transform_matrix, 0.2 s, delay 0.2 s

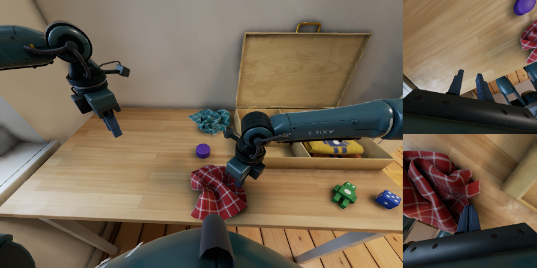R 365 -94 763, -1 0 -100, 72 -69 0, 1. L 412 269 912, 0 0 -100, -65 -76 0, 30. Base. Head 4 42. Camera 113 6 1179, 74 5 -67, 7 -100 0
right matrix: 0.693 0.720 -0.006 0.365 0.720 -0.694 -0.002 -0.094 -0.005 -0.003 -1.000 0.763; gripper: 0.001
left matrix: 0.763 -0.647 0.000 0.412 -0.647 -0.763 -0.002 0.269 0.001 0.002 -1.000 0.912; gripper: 0.030
base: 0.000 0.000 0.000
head: 0.070 0.732

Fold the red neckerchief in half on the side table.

right matrix: 0.694 0.720 -0.006 0.366 0.720 -0.694 -0.002 -0.088 -0.006 -0.002 -1.000 0.804; gripper: 0.000
head: 0.069 0.732
